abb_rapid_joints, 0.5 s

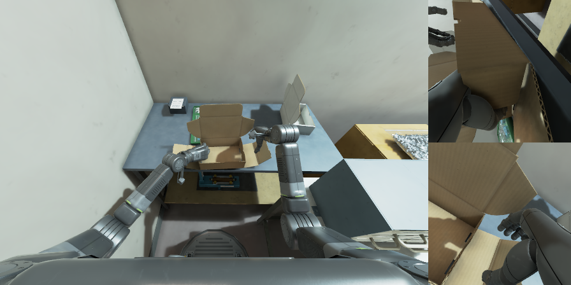R joints 20 7 -3 102 14 -82 4, 518 -197 116, 4 11 -99, 100 7 5, 72, tips 15 4 124, 21 92 126, 4 91 125, -13 90 122, -28 91 109. L joints 18 19 -34 88 41 -32 -84, 537 71 29, 80 3 -60, -5 100 0, 0, tips 17 -45 121, 20 -57 125, 5 -57 124, -13 -55 123, -27 -56 109. Torso joints 396. Base. Head 0 50. Camera 68 1 664, 64 0 -77, 0 -100 0
T_ROB_R: MoveAbsJ [20.4,7.4,-3.0,102.2,14.0,-82.1,4.0], vmax, fine, tool0;
T_ROB_R: g_MoveTo 71.9;
T_ROB_R: Set_thumb [15.1,4.4,124.4];
T_ROB_R: Set_index [20.8,91.9,125.8];
T_ROB_R: Set_middle [4.1,90.7,125.5];
T_ROB_R: Set_ring [-12.7,89.9,121.9];
T_ROB_R: Set_little [-27.5,90.9,108.5];
T_ROB_L: MoveAbsJ [17.8,18.8,-34.1,87.5,41.1,-32.4,-83.6], vmax, fine, tool0;
T_ROB_L: g_MoveTo 0.0;
T_ROB_L: Set_thumb [16.5,-44.7,121.1];
T_ROB_L: Set_index [20.3,-57.0,124.7];
T_ROB_L: Set_middle [4.7,-56.9,124.0];
T_ROB_L: Set_ring [-12.6,-55.3,122.7];
T_ROB_L: Set_little [-27.4,-56.4,109.4];
Set_torso [396.3];
Set_base [0.0,0.0,0.0];
Set_head [0.0,50.0];

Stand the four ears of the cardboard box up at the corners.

T_ROB_R: MoveAbsJ [9.2,18.8,4.0,103.8,27.7,-62.3,-6.1], vmax, fine, tool0;
T_ROB_R: g_MoveTo 61.7;
T_ROB_R: Set_thumb [15.1,8.6,124.4];
T_ROB_R: Set_index [20.7,86.3,125.7];
T_ROB_R: Set_middle [4.1,84.1,125.5];
T_ROB_R: Set_ring [-12.7,85.9,121.9];
T_ROB_R: Set_little [-27.4,86.9,109.2];
T_ROB_L: MoveAbsJ [17.4,19.2,-34.9,86.6,42.1,-30.1,-85.3], vmax, fine, tool0;
T_ROB_L: g_MoveTo 0.3;
T_ROB_L: Set_thumb [18.5,-63.6,111.2];
T_ROB_L: Set_index [19.8,-41.6,117.8];
T_ROB_L: Set_middle [4.7,-53.6,122.9];
T_ROB_L: Set_ring [-12.9,-54.5,121.9];
T_ROB_L: Set_little [-27.4,-55.0,108.8];
Set_base [0.0,0.1,0.0];
